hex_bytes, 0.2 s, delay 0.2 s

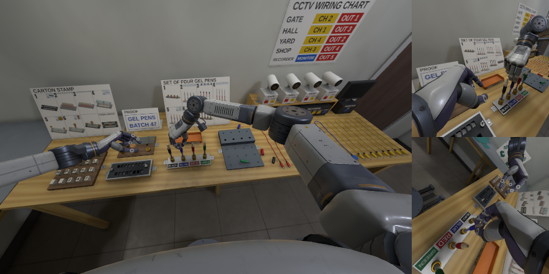R -120 519 405, 1 100 0, -94 1 -35, 2, tips 14 39 124, 24 58 125, 6 54 125, -10 40 58, -21 39 53. L -305 481 372, 72 68 12, -13 30 -94, 10, tips 15 -29 124, 15 -64 125, 7 -44 74, -10 -40 66, -21 -39 60. Base. Head -7 49. Camera 656, 0 75 66, 100 0 0

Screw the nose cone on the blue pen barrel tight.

7FD7FF80C7FB7FAB58FFF800800800800800800800800800800800800800800800800800800800800800E4C800800800800800800800800800800800800800800800800800800800800
